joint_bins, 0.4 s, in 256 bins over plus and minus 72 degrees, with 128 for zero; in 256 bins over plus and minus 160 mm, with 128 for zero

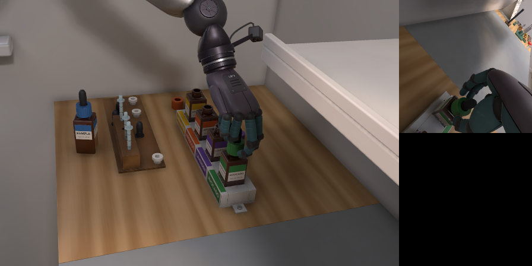R joints 6 68 -54 75 19 44 69, 489 -426 120, 0 2 -100, -37 -93 -2, 37, tips 15 21 124, 24 73 125, 6 73 125, -10 40 62, -22 40 56. Torso joints 789. Base. Camera -84 -709 534, 71 46 -53, 57 -82 7

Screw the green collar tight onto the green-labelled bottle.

169 102 182 144 110 85 58 98 128 128 128 128 128 128 128 128 128 128 128 129 128 128 129 128 128 128 128
